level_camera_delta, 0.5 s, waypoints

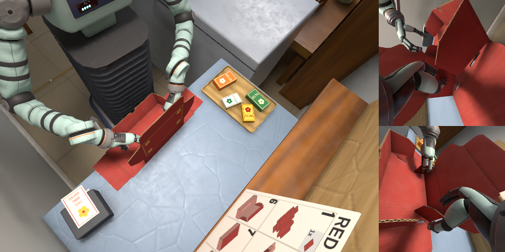R -127 815 226, 23 96 -14, 97 -21 15, 54, tips 13 6 104, 18 73 105, 4 72 105. L 23 867 372, 38 85 -36, 57 9 81, 0, tips 16 -46 99, 17 -55 107, 2 -52 98. Base. Camera 903, 9 93 36, 100 -9 0

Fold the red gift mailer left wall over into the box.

R508502488483462505501t500500500i500501500m500500500 L504513500502500500500t504478484i500518494m502511495 B500500500
